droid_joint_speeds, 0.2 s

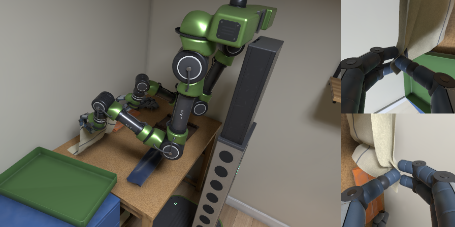R joints -41 9 109 -8 -104 28, 539 79 259, 81 14 -57, 56 10 82, 0, tips 0 -5 142, 12 8 145, -12 7 144. L joints 19 -3 123 6 -106 -21, 539 315 259, 82 -7 -57, -56 5 -82, 0, tips 0 4 141, 12 -8 145, -12 -8 144. Torso joints 741. Base. Camera -210 935 939, 37 -77 -52, -86 -50 13

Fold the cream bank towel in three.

[-0.08, -0.12, 0.00, 0.02, 0.04, 0.10, 1.00, 0.000, 0.000, 0.000, 0.000, 0.000, 0.000, 0.000, 0.000, 0.000, 0.04, -0.16, 0.02, -0.03, 0.06, -0.06, 1.00, 0.000, 0.000, 0.000, 0.000, 0.000, 0.000, 0.000, 0.000, 0.000, 0.000, 0.000, 0.000, 0.00]
